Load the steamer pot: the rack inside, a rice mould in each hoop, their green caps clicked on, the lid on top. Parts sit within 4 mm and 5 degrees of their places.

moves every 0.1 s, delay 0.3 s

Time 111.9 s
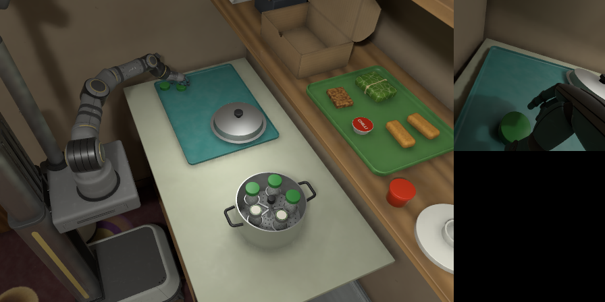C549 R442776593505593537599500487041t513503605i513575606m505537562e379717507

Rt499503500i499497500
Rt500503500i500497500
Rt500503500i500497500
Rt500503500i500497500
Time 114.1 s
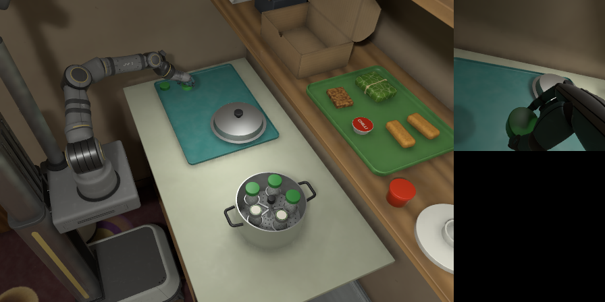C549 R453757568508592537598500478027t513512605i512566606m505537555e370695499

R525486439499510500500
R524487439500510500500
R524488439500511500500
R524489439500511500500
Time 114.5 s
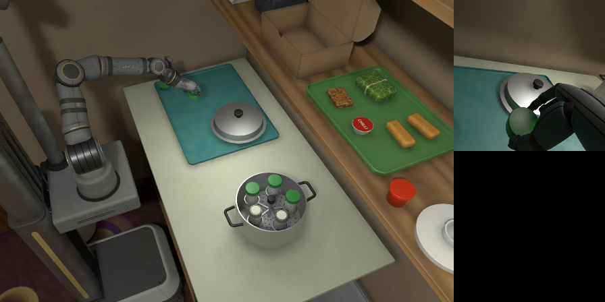C549 R461752549512592536595500469027t513512605i512566606m505537553e369686492

R525489440499511500500
R525490439499511500500
R525490439499511500500
R524491439500511500500
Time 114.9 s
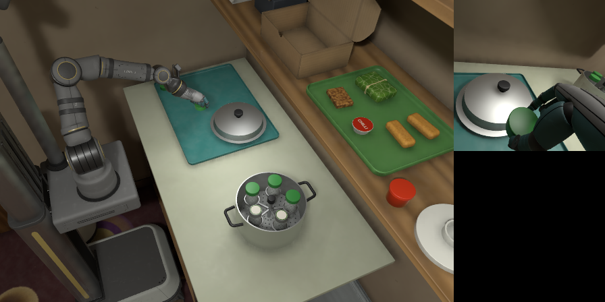C549 R471747524517592534590500456027t513512605i512566606m505538553e371679487

R524491439500512500500
R524491439500512500500
R525491438500511500500
R525491438499511500500
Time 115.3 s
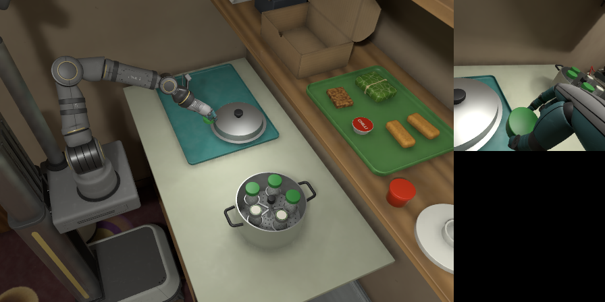C549 R481743502521593531583500444027t513512605i512566606m505538553e376675483

R525491439499511500500
R524491440499511499500
R524491439500510499500
R524491439500510500500
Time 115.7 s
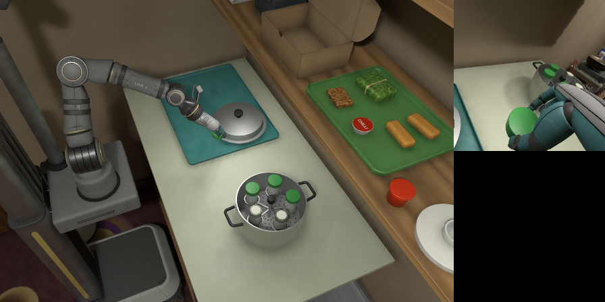C549 R490740480525593528574500433027t513512605i512566606m505538553e383671480

R525491439500510500500
R525491439500509500500
R525491439500509499500
R524491438500508499500
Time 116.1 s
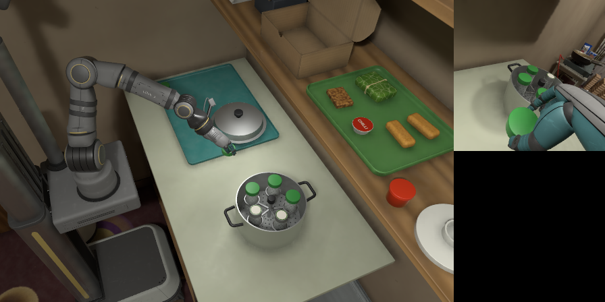C549 R499737458529593524564500423027t513512605i512566606m505538553e394669475

R524492439500508500500
R524497438500507500500
R524503440500507500500
R520514448
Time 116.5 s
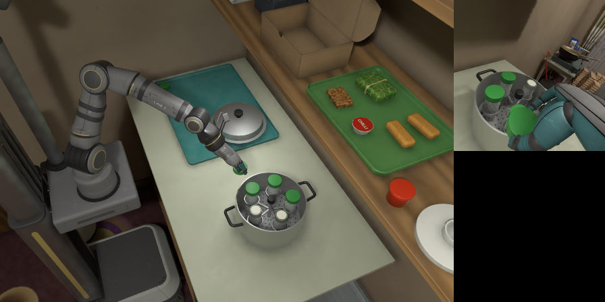C549 R509733436532593521555500417027t513512605i512566606m505538553e406669469

R515522460499504499500
R509526475
R505523488
R502515496500500500500
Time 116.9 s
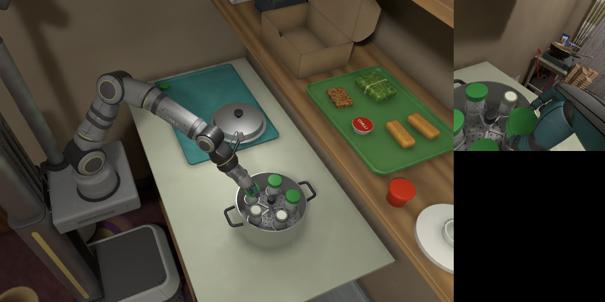C549 R518734415533593518548500412027t513512605i512566606m505538553e419672461

R500507499
hold
hold
hold
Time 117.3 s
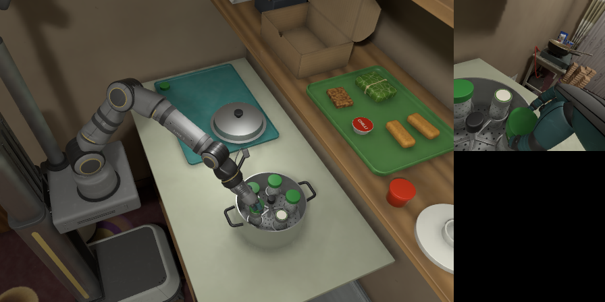C549 R520742408534593517547499412027t513512605i512566606m505538553e425676458

hold
hold
hold
R500500501
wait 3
R500506500
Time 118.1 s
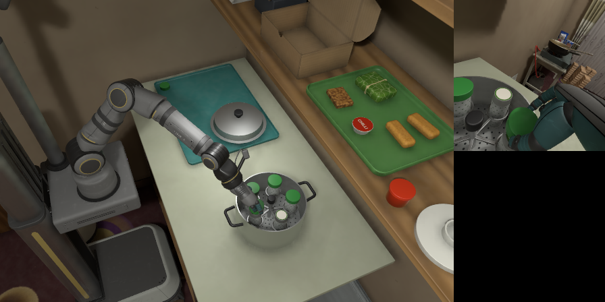C549 R520743408533593517547500412027t513512605i512566606m505538553e425676458

R499512500501500501500
R499516500
R500516500t500511498i501489498
R500512500t500504500i500496500
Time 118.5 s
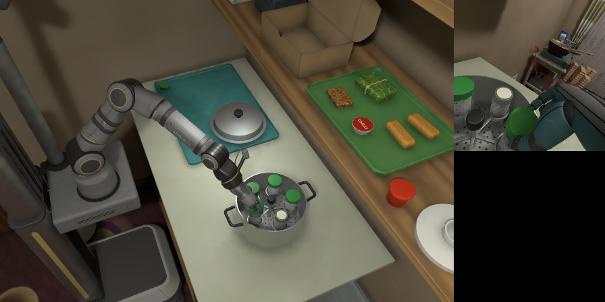C549 R520744408533593517547500412027t513512605i512566606m505538553e425676458

R500507500t500499500i500501500
R500503500t500499500
Rt500498500i500502500
Rt500498500i500502500
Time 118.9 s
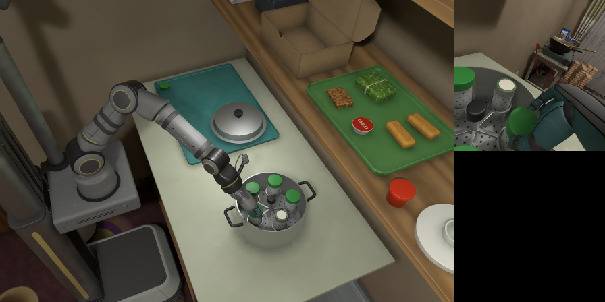C549 R520749408533593518547501412028t513511605i512566606m505538553e427677458

Rt500494500i500506500m500500501
Rt500493500i500507500m500499504
Rt500495500m500500505
R500498500m500500505
R500492500m500500505
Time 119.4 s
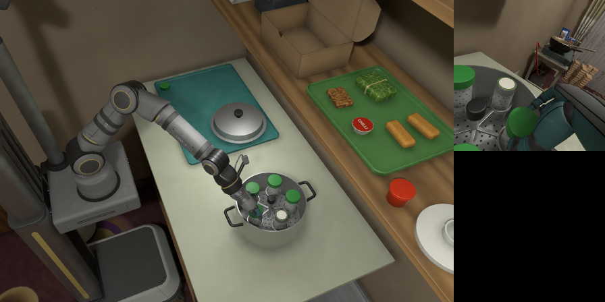C549 R520750408533593518547501412033t513508605i512570606m505538553e427677457

R499484503m500499504
R496475512m500499503
R490471523500499500500
R484474537500497500500m500500501
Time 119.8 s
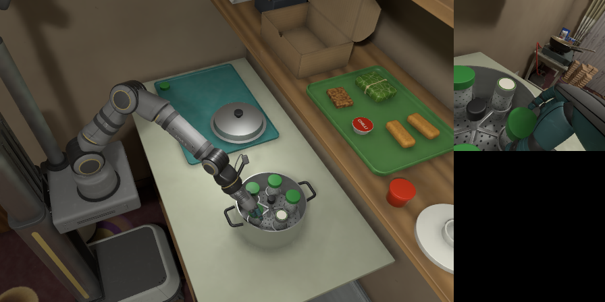C549 R520749408533593518547501412040t513503605i512575606m505537559e427677458

R480480548501496500500
R477488555501495500500
R476494558501494500500e463492525
R475499558500493500500e463495524
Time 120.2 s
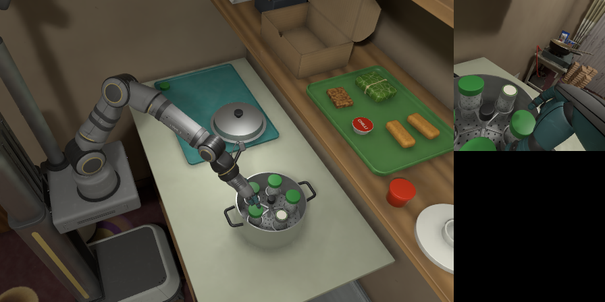C549 R517740416533593518548500412040t513503605i512575606m505536562e420673462

R475501559500493500500
R475503559500493500500
R475504559501492500500
R475506558501492500500
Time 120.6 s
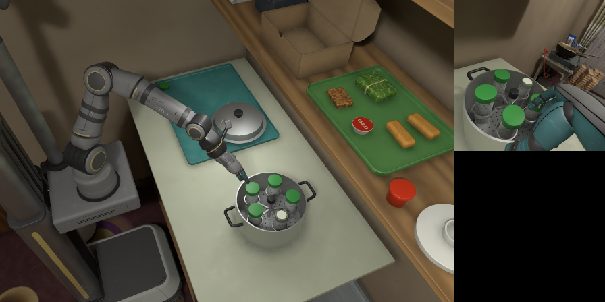C549 R508737436532592522554501416040t513503605i512575606m505537562e406669470

R475507557501491500500
R475508557501491500500
R475508557501491500500
R474508557501491500500
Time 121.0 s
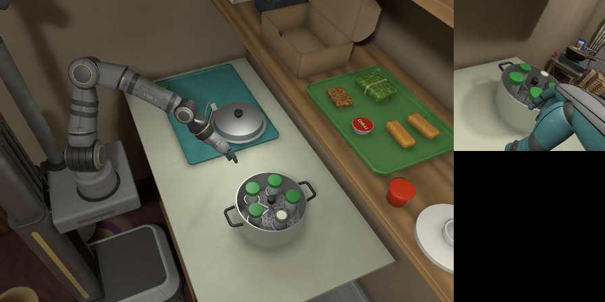C549 R498738457530592525562501421040t513503605i512575606m505537562e392670477

R474507556500491500500
R473507556501491500500
R473507556501490500500
R473508556501490500500
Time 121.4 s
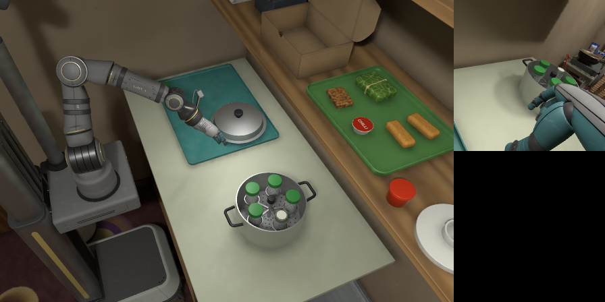C549 R489740476528592528569501428040t513503605i512575606m505537562e381672481

R473508555501490500500
R472508556501490500500
R472507555501490500500
R471507555501491500500
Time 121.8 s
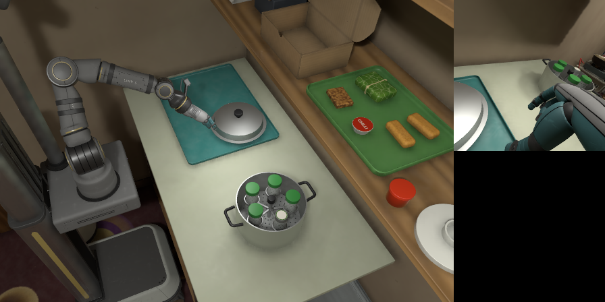C549 R477743499525591532578501438040t513503605i512575606m505537562e371676484

R471508554501491500500
R471508554501491499500
R471508554501491499500
R470507554501491500500
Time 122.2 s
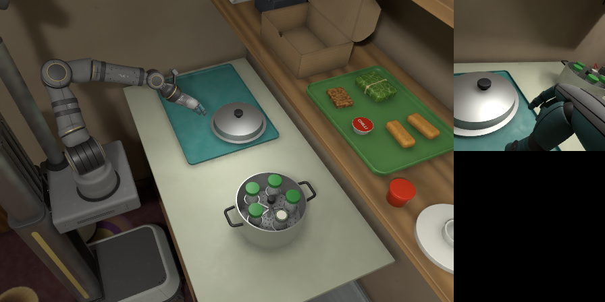C549 R466746519521591536585501448040t513503605i512575606m505537562e363681486

R470507554501491500500
R470508554501491500500
R470509553501492500500
R469511553501493500500
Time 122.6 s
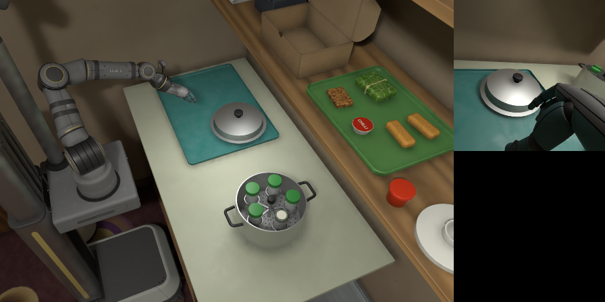C549 R454749539518591538590500457040t513503605i512575606m505537562e358687489

R469512553501493500500
R470514552501493500500
R470516551501493500500
R470519550501494500500
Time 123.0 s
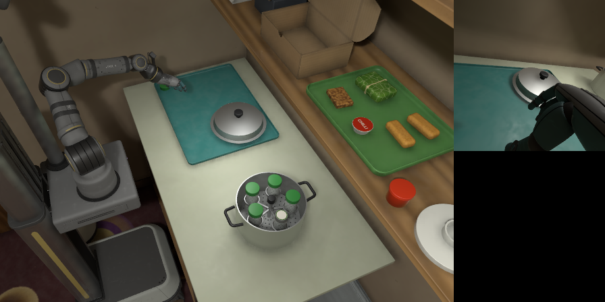C549 R444752557514590540594500466040t513503605i512575606m505537562e356694492

R471523548501495500500
R476528541500496500500
R481531532500497500500
R489529520
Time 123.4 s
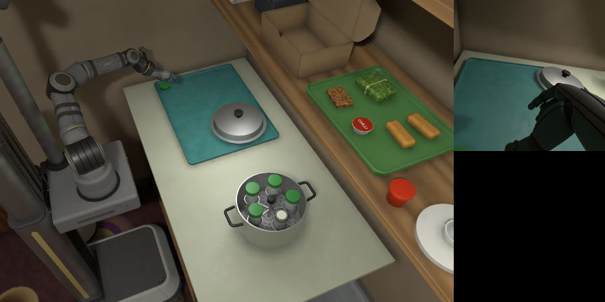C549 R430759578511590542597500474040t513503605i512575606m505537562e357703498

R495523510
R499514503
hold
hold
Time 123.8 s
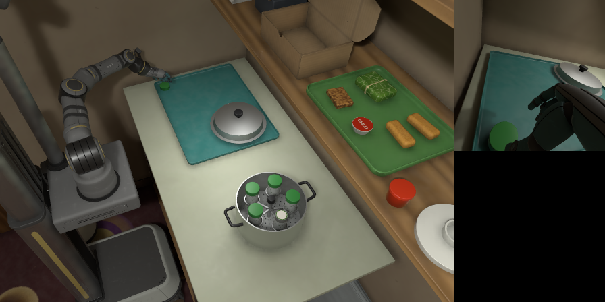C549 R422769591510590542598499478040t513503605i512575606m505537562e362714503

hold
hold
hold
R501499499
hold
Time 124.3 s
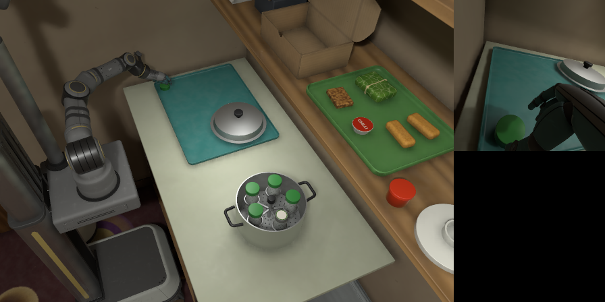C549 R422773592510590543598500478040t513503605i512575606m505537562e363717504

hold
R501504501
R502510503501499500500
R503517506
R503518508t500501500i500499500
R502514506t500504500i500497500
R501508503
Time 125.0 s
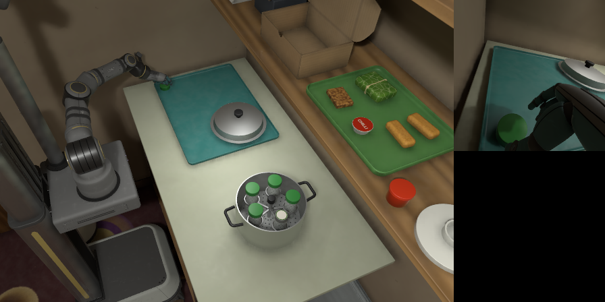C549 R422775593510590543598500479040t513503605i512575606m505537562e363718504

Ri500497500
Rt500503500i500497500
Rt500503500i500497500
Rt500503500i500497500
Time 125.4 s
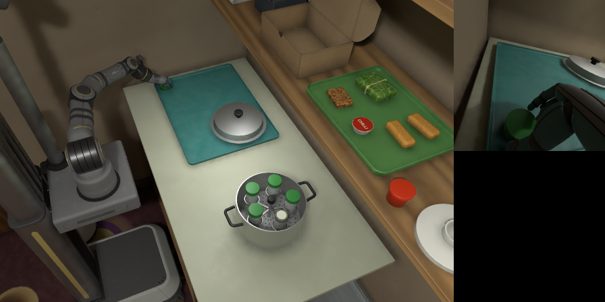C549 R422780595509590543598500479036t513506605i512573606m505537562e366722505

Rt500503500i500497500
Rt500504500i500496500
Rt500504500i500496500
Rt500499500i500499500
Rt500504499i501495499
R501498500t500509499i501490499m500500497
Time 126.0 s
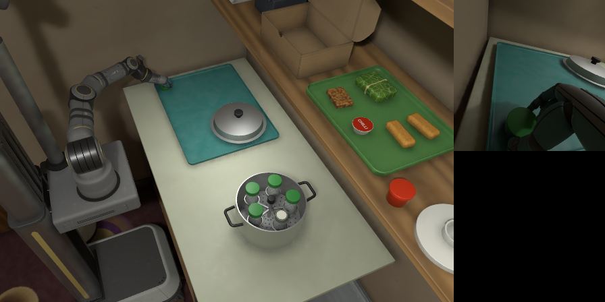C549 R422780595509590543598500479030t513510605i512568606m505537562e366722505

R501492499t501515498i502487498
R503483497i501488498
R507472489500501500500t501516498i501486498m500500497
R513465479500502500500t501515498
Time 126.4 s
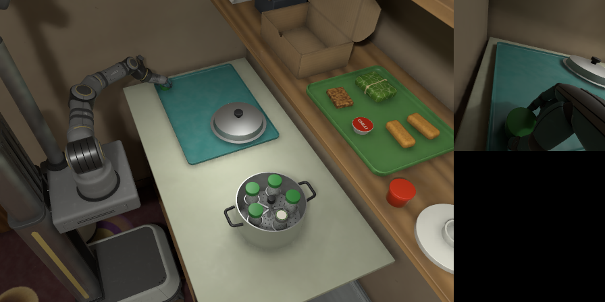C549 R422780595509590543598500479028t513511604i513566605m505537562e366722505

R520463466500503500500m500500497
R525465456499504500500m500500497e481466485
R529470450499504500500
R531474447499505500500
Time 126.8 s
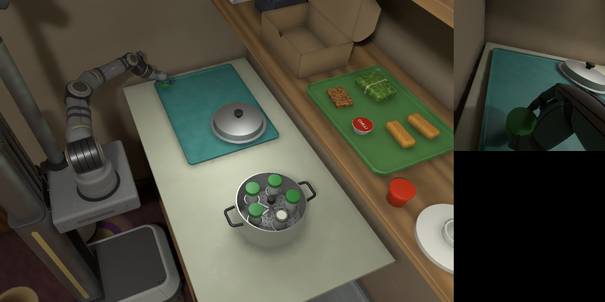C549 R424772592510590544598500478027t513512604i513566605m505537558e364715504

R532478446500506500500m500500498
R532481445500507500500
R533483445500507500500
R533484445499507500500m500501499
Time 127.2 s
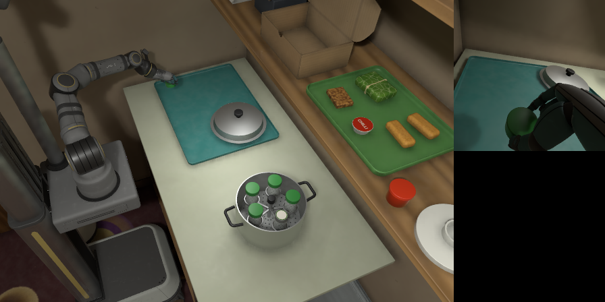C549 R433761578511590543597500474027t513512604i512566605m505537555e358702498

R533485444499507500500
R533486444500508500500
R533487444500508500500
R533488444500508500500
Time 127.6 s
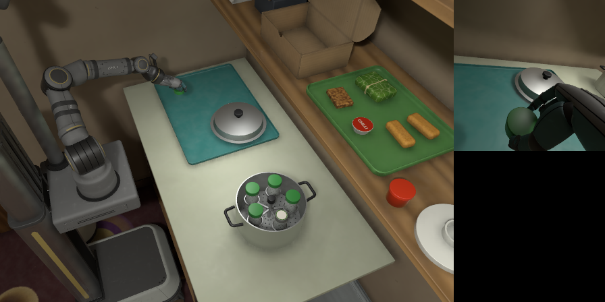C549 R445754558515589542594500467027t513512604i512566605m505537554e358692492

R533489444499509500500
R533490444500509500500
R533490444500509500500
R533490444500509500500
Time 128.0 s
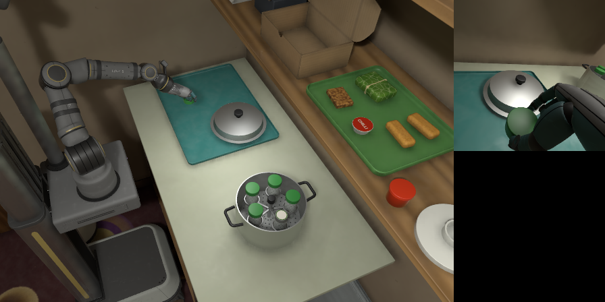C549 R457749538518590540591500458027t513512604i512566605m505538553e361684488

R533491444499509500500
R533491444499509500500
R534492443500510500500
R533492444500510500500
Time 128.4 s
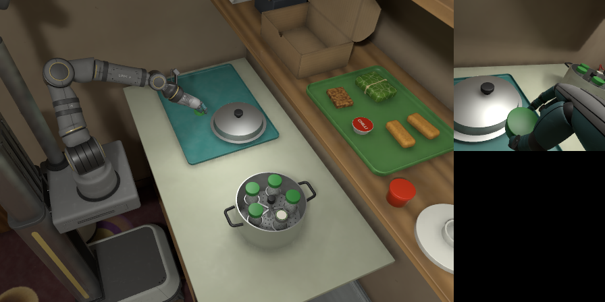C549 R471745515523590538585501447027t513512604i512566605m505538553e367678485

R533492444500509500500
R533492444500509500500
R534491443500509499500
R534492443500509499500
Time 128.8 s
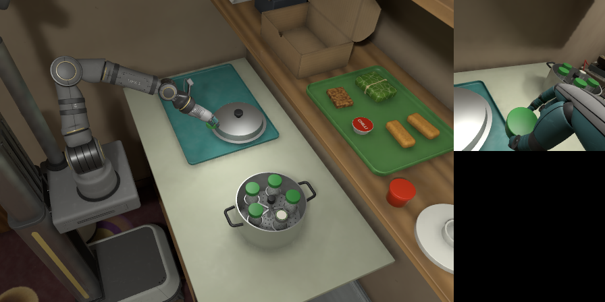C549 R484742495527590535578501437027t513512604i512566605m505538553e377674482

R533492444500509500500
R533492444500509500500
R533492444499508500500
R533492444499508500500
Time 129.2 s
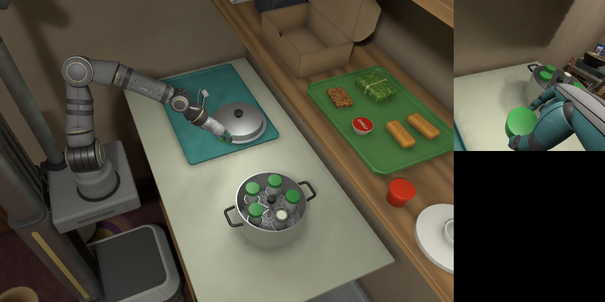C549 R496739475531590532571500429027t513512604i512566605m505538553e388670478

R533492443500508500500
R533492443500508499500
R533492443500507499500
R533492443500507499500
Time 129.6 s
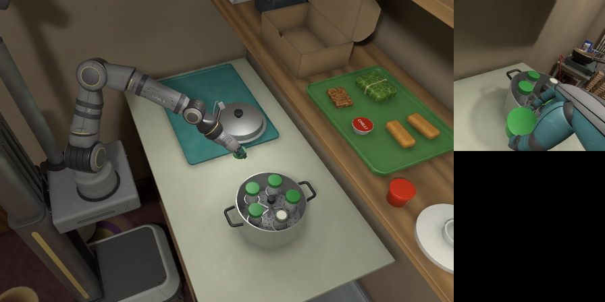C549 R509736455534590528563500422027t513512604i512566605m505538553e402670473

R533493443500507500500
R533494443500507500500
R533498443500506499500
R532504444500505499500
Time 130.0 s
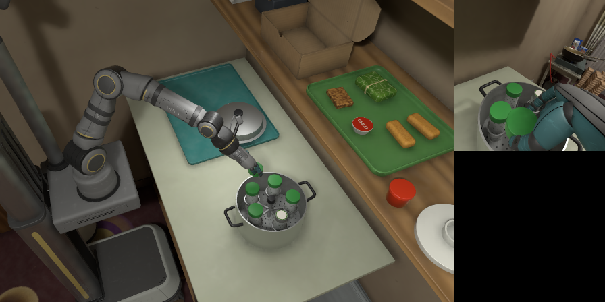C549 R521734434536590525555500417027t513512604i512566605m505538553e416672467

R527514452500504499500
R521523462
R513526477500502499500
R506523488
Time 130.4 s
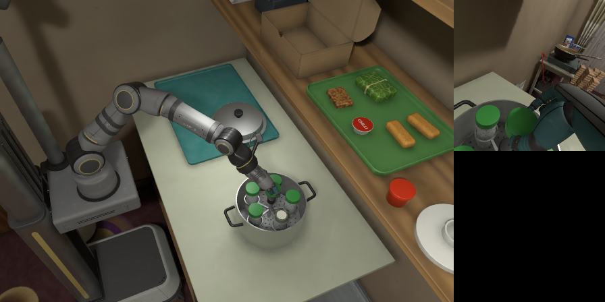C549 R534733414538590522549500413027t513512604i512566605m505538553e430680457

R502514497
hold
hold
hold
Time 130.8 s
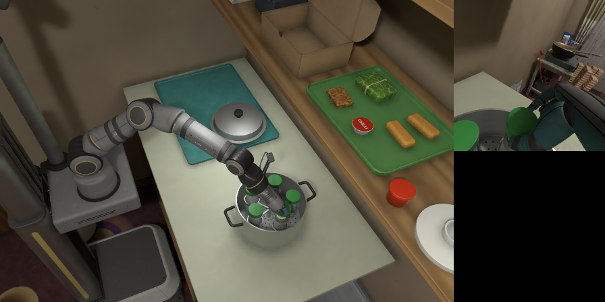C549 R540741404539590521546501411027t513512604i512566605m505538553e438687450

hold
hold
hold
R499500500
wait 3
